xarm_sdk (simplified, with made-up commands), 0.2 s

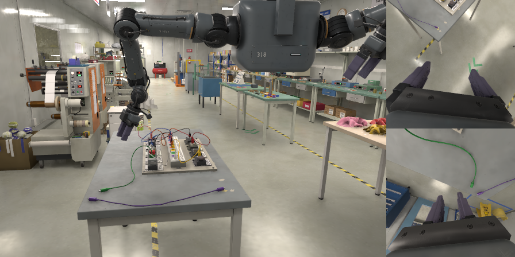R -101 -661 1036, 6 -42 -91, 77 60 -22, 33. L 307 182 1352, -41 -28 -87, -57 82 0, 94. Base. Camera 1237 -397 1408, -97 5 -24, 5 100 1
right.set_servo_cartesian([-100.6, -661.3, 1036.5, -166.1, 21.0, 133.0])
right.set_gripper_position(300)
left.set_servo_cartesian([307.1, 181.9, 1352.1, 179.9, -29.9, -145.0])
left.set_gripper_position(850)
base.move(0.0, 0.0, 0.0)

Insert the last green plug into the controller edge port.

right.set_servo_cartesian([-93.5, -665.4, 1036.7, -160.0, 18.5, 142.1])
base.move(0.2, 0.0, 0.0)
